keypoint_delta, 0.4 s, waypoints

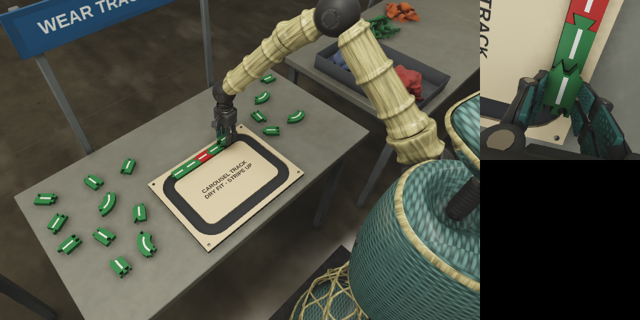R -55 1027 960, 0 100 -1, -68 0 73, 43. Base. Camera 1090, 0 78 63, 100 0 0

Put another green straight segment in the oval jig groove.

R500503501494500507507500495 B500500500
